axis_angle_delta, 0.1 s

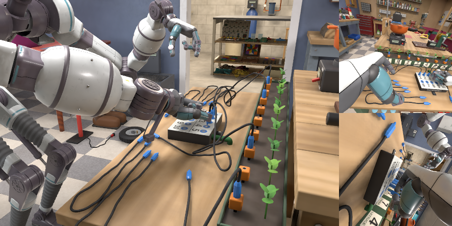R 888 -31 73, 84 46 -28, -50 86 -12, 0, tips 26 41 133, 27 68 135, 9 56 78. L 695 286 198, 17 -62 -77, -96 -27 0, 50, tips 21 -10 153, 22 -106 155, 9 -54 92. Base. Camera 1084 -857 409, -35 86 -37, 93 37 0

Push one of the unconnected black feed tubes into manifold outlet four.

right position: -0.1 0.0 -0.3; rotation: 0.39 0.92 0.00 0.7; gripper: 0.0; thumb: 0.0 0.5 -0.2; index: 0.1 -0.5 -0.3; middle: 0.0 0.0 0.0
left position: 0.0 0.0 0.0; gripper: 5.0; thumb: 0.0 0.0 0.0; index: 0.0 0.0 0.0; middle: 0.0 0.0 0.0
base: 0.0 0.0 0.0
